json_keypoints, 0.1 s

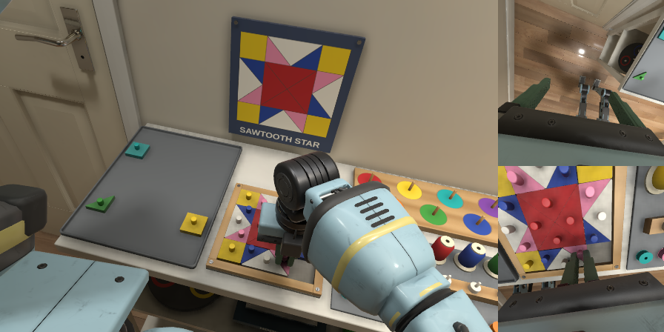R 362 -435 31, 0 1 -100, -1 -100 -1, 10. L 421 223 241, 0 0 -100, 0 -100 0, 110. Camera 29 -382 579, 71 6 -70, 14 -99 6
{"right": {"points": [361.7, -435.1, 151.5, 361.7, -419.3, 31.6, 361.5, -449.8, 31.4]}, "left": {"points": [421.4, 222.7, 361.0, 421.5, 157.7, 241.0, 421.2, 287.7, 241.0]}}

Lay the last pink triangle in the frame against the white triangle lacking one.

{"right": {"points": [361.6, -435.4, 151.4, 361.6, -413.0, 31.6, 361.3, -456.4, 31.3]}, "left": {"points": [421.4, 222.7, 361.1, 421.4, 157.7, 241.1, 421.4, 287.7, 241.1]}}
